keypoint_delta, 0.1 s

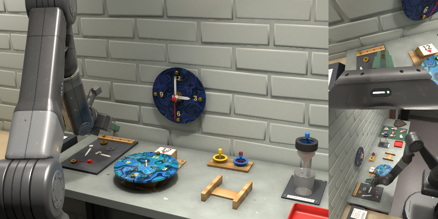R -185 549 1405, 49 54 69, 81 2 -59, 11. Base. Camera 649, -1 33 94, 100 4 0

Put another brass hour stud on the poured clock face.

R509499453514502490505501493
